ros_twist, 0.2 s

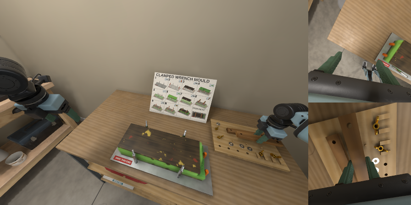R 462 -572 67, 0 -1 -100, -96 28 0, 31. L 426 359 269, 21 1 -98, 1 -100 -1, 90. Base. Head 0 40. Camera 155 0 581, 77 0 -64, 0 -100 0

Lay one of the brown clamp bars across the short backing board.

right_twist: {linear: {x: -0.016, y: 0.130, z: 0.209}, angular: {x: -0.01, y: -0.01, z: 0.35}}
right_gripper: {position: 0.000}
left_twist: {linear: {x: 0.000, y: 0.000, z: 0.000}, angular: {x: 0.00, y: 0.00, z: 0.00}}
left_gripper: {position: 0.090}
cmd_vel: {linear: {x: 0.000, y: 0.000}, angular: {z: 0.00}}
head: {pan: 0.00, tilt: 0.00}
